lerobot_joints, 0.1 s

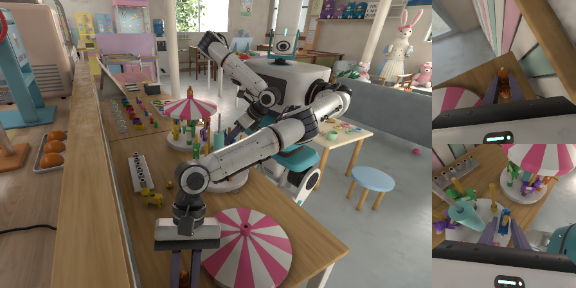R joints 121 -15 -107 107 -65 96 -2, 290 -31 119, 21 -55 -81, -93 -37 1, 38. L joints 93 16 -122 29 -83 65 81, 723 358 38, 29 31 -91, 88 -46 13, 24. Torso joints 298. Base. Camera 826 596 549, -53 -70 -48, -81 59 2
{"right_j1.pos": 121.4, "right_j2.pos": -14.5, "right_j3.pos": -106.9, "right_j4.pos": 106.6, "right_j5.pos": -65.3, "right_j6.pos": 95.9, "right_j7.pos": -2.2, "right_grip.pos": 30, "left_j1.pos": 92.8, "left_j2.pos": 15.6, "left_j3.pos": -122.4, "left_j4.pos": 28.7, "left_j5.pos": -83.3, "left_j6.pos": 64.9, "left_j7.pos": 80.7, "left_grip.pos": 19, "t1.pos": 297.8, "forward.pos": 0.0, "left.pos": 0.0, "turn_left.pos": 0.0}

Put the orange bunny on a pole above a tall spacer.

{"right_j1.pos": 123.1, "right_j2.pos": -13.2, "right_j3.pos": -104.7, "right_j4.pos": 106.6, "right_j5.pos": -63.7, "right_j6.pos": 97.9, "right_j7.pos": -3.2, "right_grip.pos": 30, "left_j1.pos": 96.9, "left_j2.pos": 18.2, "left_j3.pos": -122.6, "left_j4.pos": 35.1, "left_j5.pos": -83.9, "left_j6.pos": 66.5, "left_j7.pos": 82.6, "left_grip.pos": 0, "t1.pos": 298.0, "forward.pos": 0.0, "left.pos": 0.0, "turn_left.pos": 0.0}
